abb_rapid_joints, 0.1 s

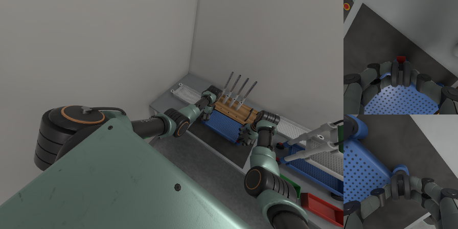R joints 41 -10 47 -8 -89 139, 615 -136 76, 0 0 -100, -67 -74 0, 23, tips 0 -20 145, 12 20 146, -12 20 146. L joints 44 -10 43 -7 -87 -141, 622 140 75, 0 0 -100, 85 52 0, 23, tips 0 20 145, 12 -20 147, -12 -19 146. Torso joints 769. Base. Head 37 55. Camera 111 44 768, 45 35 -82, 61 -79 0
T_ROB_R: MoveAbsJ [41.3,-10.5,46.8,-7.8,-88.5,139.3], vmax, fine, tool0;
T_ROB_R: g_MoveTo 22.9;
T_ROB_R: Set_thumb [0.0,-19.8,145.1];
T_ROB_R: Set_index [11.5,19.8,146.3];
T_ROB_R: Set_middle [-11.5,20.5,146.4];
T_ROB_L: MoveAbsJ [43.7,-9.9,42.5,-7.3,-86.8,-141.4], vmax, fine, tool0;
T_ROB_L: g_MoveTo 22.9;
T_ROB_L: Set_thumb [0.0,20.4,145.1];
T_ROB_L: Set_index [11.5,-20.0,146.6];
T_ROB_L: Set_middle [-11.5,-19.3,146.3];
Set_torso [769.1];
Set_base [0.0,0.0,0.0];
Set_head [37.4,55.0];

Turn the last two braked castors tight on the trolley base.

T_ROB_R: MoveAbsJ [42.5,-10.5,44.8,-7.7,-87.8,160.0], vmax, fine, tool0;
T_ROB_R: g_MoveTo 8.2;
T_ROB_R: Set_thumb [0.0,-15.3,143.6];
T_ROB_R: Set_index [11.5,15.8,145.3];
T_ROB_R: Set_middle [-11.5,16.5,145.4];
T_ROB_L: MoveAbsJ [45.1,-9.7,40.2,-6.9,-85.7,-161.8], vmax, fine, tool0;
T_ROB_L: g_MoveTo 8.3;
T_ROB_L: Set_thumb [0.0,15.9,143.6];
T_ROB_L: Set_index [11.5,-16.0,145.6];
T_ROB_L: Set_middle [-11.5,-15.8,145.3];
Set_base [0.2,-0.1,0.0];
